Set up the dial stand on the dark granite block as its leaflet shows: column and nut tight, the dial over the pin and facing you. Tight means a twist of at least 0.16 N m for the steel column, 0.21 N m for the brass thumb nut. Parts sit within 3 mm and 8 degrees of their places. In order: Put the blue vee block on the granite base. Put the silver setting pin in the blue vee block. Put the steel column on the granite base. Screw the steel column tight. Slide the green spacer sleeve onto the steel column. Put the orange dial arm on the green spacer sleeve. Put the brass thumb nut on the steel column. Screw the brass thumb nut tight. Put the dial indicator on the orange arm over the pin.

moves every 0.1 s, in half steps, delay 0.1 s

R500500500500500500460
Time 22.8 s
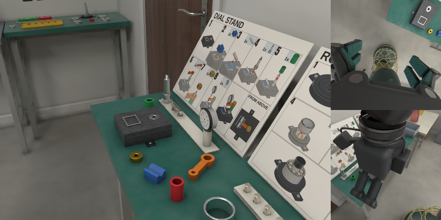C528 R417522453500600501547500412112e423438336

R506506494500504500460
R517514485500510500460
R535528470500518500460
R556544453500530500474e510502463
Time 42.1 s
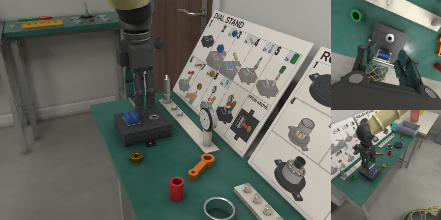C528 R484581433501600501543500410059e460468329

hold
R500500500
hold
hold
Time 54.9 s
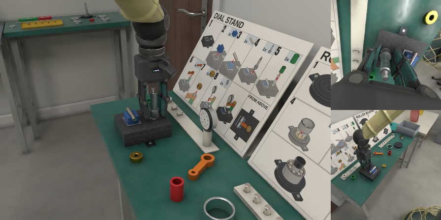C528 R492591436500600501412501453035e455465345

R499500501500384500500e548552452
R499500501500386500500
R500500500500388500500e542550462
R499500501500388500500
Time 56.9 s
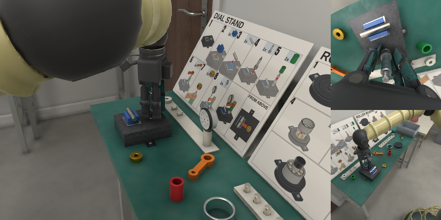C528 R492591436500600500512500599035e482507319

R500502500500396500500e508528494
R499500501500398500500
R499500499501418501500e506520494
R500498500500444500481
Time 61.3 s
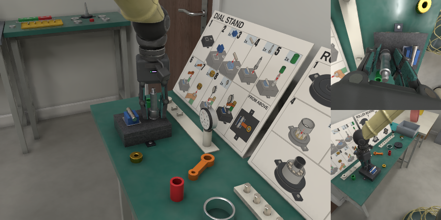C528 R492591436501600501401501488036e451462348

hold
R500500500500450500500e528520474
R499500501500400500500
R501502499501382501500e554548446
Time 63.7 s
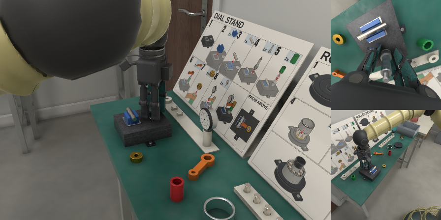C528 R492591436500600501531499595035e482507319

R500500500500396500500e510528493
R499500501500396500500
R499502501500398500500e508526494
R499500501500418500500
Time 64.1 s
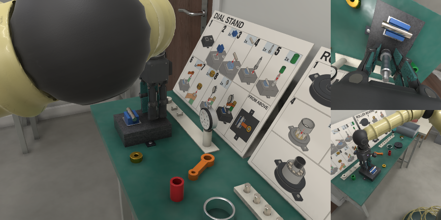C528 R492591436500600501447500585035e484512318

R499500499500444500481
R500500500500470500500
hold
R499498501500498500500
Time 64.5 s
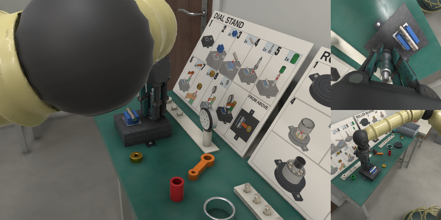C528 R492591436501600501420500561025e485515318

hold
hold
R499498501500544500500e499498499
R499500501500586500500
R500500500500602500500e494480503
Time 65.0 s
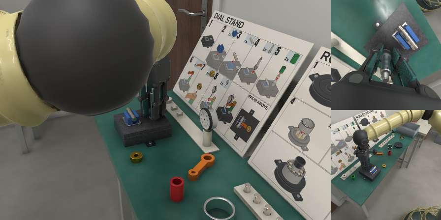C528 R492591436500600500422500563025e485514318

R500500500500604500500
R500500500500604500500e493478504
R500500500500602500500
R500498500500604500500e492476503
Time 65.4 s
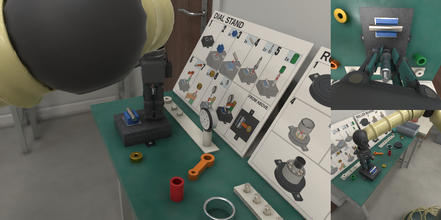C528 R492591436500600501487499599025e483510319

R500500500499604499500
R500498497499604499500e490474507
R500498497499604499500
R500498497500602500500e487470510
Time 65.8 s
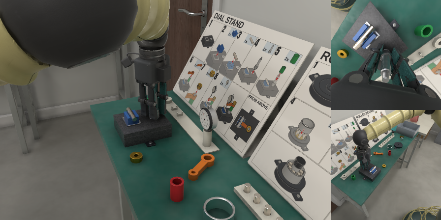C528 R492591437500600501568499574025e481504320

R500498497500604500500
R500498497499606501500e486468512
R497498497497608500500e486468514
R497498497497608500500
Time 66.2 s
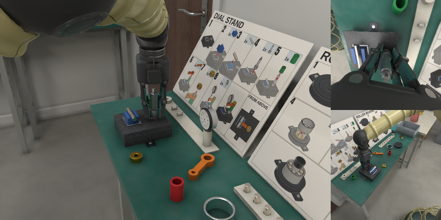C528 R492591437500600502600500504025e478497322

R497498497499608501500e481462517
R497498497499608501500
R497498497499610501500e476460522
R497498497499608501500
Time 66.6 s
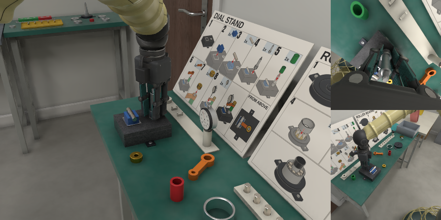C528 R492591437500600501572501431024e474489326

R497498497499608501500e474458525
R497498497497610500500e471458528
R497498497497612500500
R499498499497614500500e461450538
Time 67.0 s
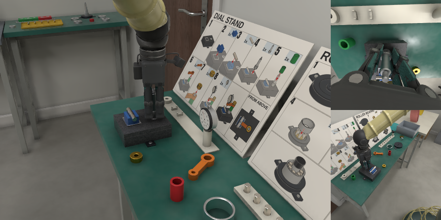C528 R492591436500600502498502400024e469480331

R499498499497616500500
R499498499497618500500e453450546
R499498499497620500500
R499498499499600499500e456460543
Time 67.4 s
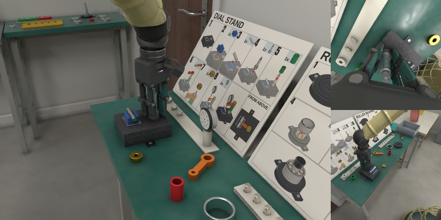C528 R492592436500600501430501428024e460470340

R499498499499568499511
R499498499500536500500
R499498499500514500500
hold
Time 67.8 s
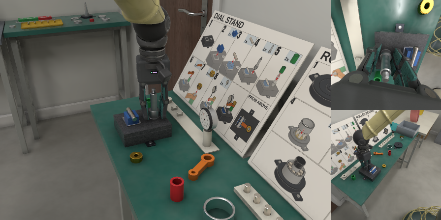C528 R492591436500600501401500486036e453464347

hold
hold
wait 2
R500500500500450500500
R500500500500400500500e544538457
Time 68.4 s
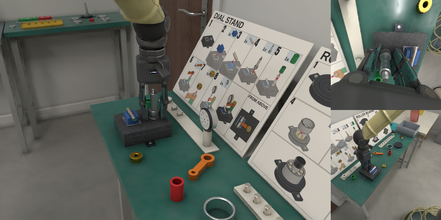C528 R492591436500600501401500487036e453464347

R501500499500384500500e554550446
R500500500500384500500
R497500503500384500500e546550458
R499500501500384500500
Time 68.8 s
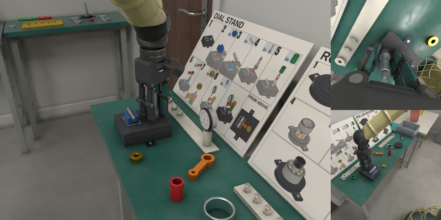C528 R492591436500600501440501420036e462472337

R501502499500386500500e537550464
R500502500500388500500
R499500501500390500500e531548474
R499498501500390500500
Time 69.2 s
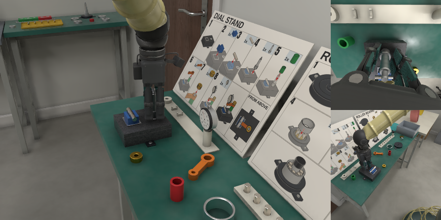C528 R492591436500600501521501402036e470483330

R500502500500392500500e525544477
R499502501500392500500
R499500501500392500500e521540481
R499498501500392500500
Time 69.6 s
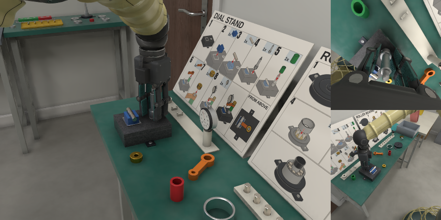C528 R492591436500600501586500449036e476492325

R499500499500392500500e518536484
R499500501500394500500
R500502500500396500500e514534488
R500500500500398500500
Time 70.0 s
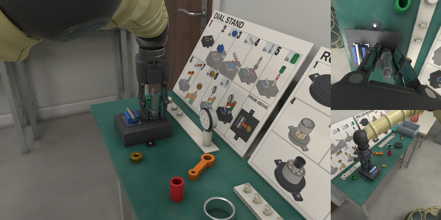C528 R492591436500600501596499527036e479499322

R500500500500396500500e513534490
R499500501500396500500
R499502501500398500500e511530491
R499500501500398500500
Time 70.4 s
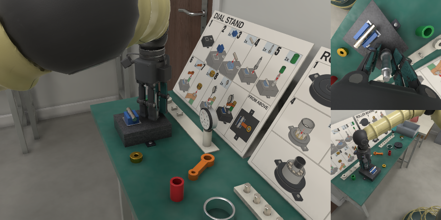C528 R492591436501600501558499582036e482506320

R500500500500398500500e510528493
R499500501500396500500
R500500500500396500500e507522493
R500500500500398500500e507524493
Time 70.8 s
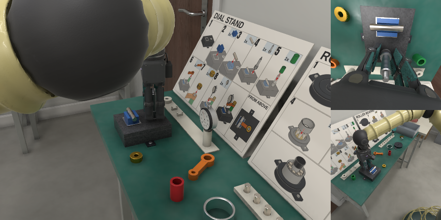C528 R492591436500600501485499599036e484512318

R500500500500416500500
R499500499500440500481
R499498501500466500500e503510497
hold
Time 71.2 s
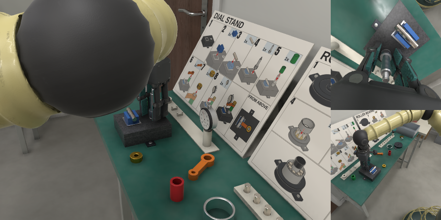C528 R492591436500600501423500564031e485515317

hold
hold
hold
R499500501500544500500
R499500501500586500500e494480503
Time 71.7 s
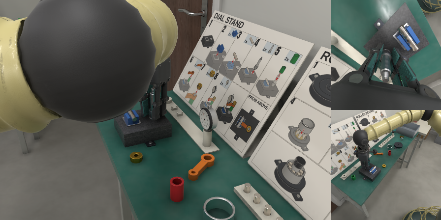C528 R492591436500600501420500560025e485516317

R500500500500602500500e494480500
R500500500500604500500e494480503
R500500500500604500500
R500500500500604500500e492476506
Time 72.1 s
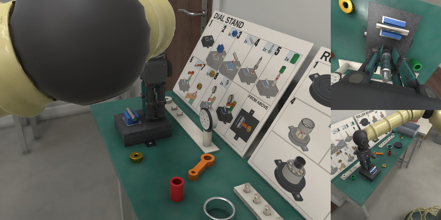C528 R492591436500600501477499597025e484512318

R500500500500602500500
R500500500500602500500e492476506
R500500497499604499500
R500500497499604499500e490474507
